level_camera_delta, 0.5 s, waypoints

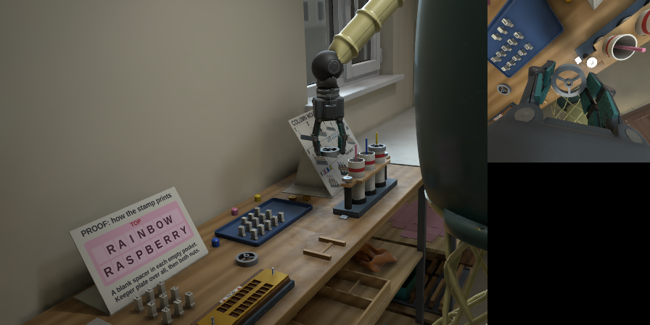R 220 335 1264, -1 100 0, 100 1 -2, 56. Camera 558, -2 27 96, 100 8 0

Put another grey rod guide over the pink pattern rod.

R595487578500492499489
